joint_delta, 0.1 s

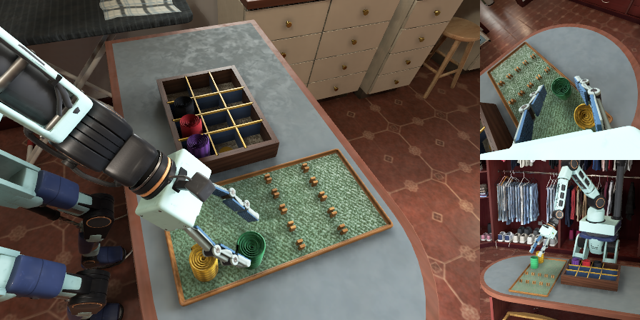R joints 41 35 21 125 22 -22 151, 561 -225 110, 62 -26 -74, -39 -92 -1, 70. Torso joints 372. Base. Camera 507 -398 567, 14 58 -80, 98 -19 3

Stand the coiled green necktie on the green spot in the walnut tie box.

R497532498478496490495500 B500500500
